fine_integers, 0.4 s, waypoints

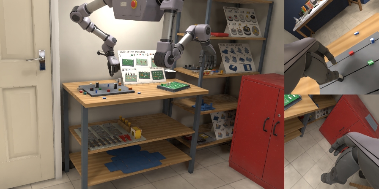R 313 -288 283, -21 -5 -98, 98 0 -21, 60, tips 15 9 125, 24 84 126, 5 84 125, -14 85 122, -36 84 110. L 111 365 126, 0 0 -100, 17 98 0, 9, tips 15 -30 124, 22 -63 126, 5 -44 74, -11 -40 66, -27 -37 59. Base. Camera -1194 -1232 564, 69 67 -27, 71 -70 6
31312,-28755,28340,-21298,-21393,2823,6000,1531,922,12455,2388,8422,12566,500,8422,12528,-1417,8481,12172,-3590,8441,10953,11063,36453,12593,-2729,-31289,3,852,1528,-2964,12405,2185,-6280,12568,500,-4352,7393,-1132,-4031,6607,-2698,-3732,5939,0,0,0

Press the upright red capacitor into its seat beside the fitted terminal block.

31334,-28678,28336,-21300,-21393,2805,6022,1538,883,12451,2399,8439,12567,500,8365,12527,-1464,8550,12173,-3578,8433,10967,11071,36465,12598,-2715,-31287,-3,837,1495,-3048,12401,2139,-6196,12564,500,-4353,7402,-1134,-4030,6616,-2732,-3761,5911,611,-1383,503
